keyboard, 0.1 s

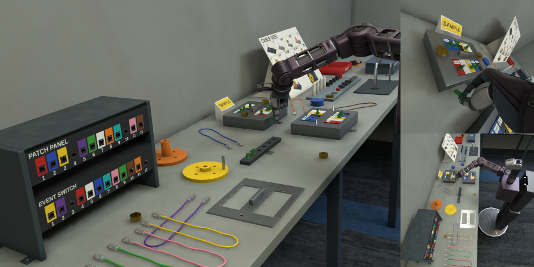R 233 480 1564, 0 100 0, 1 0 100, 0, tips 13 31 104, 14 47 105, 6 37 56, -8 35 50, -18 34 45. Base. Camera 529, -2 32 95, 100 8 0

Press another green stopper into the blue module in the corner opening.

> d2 r6 s5 q4
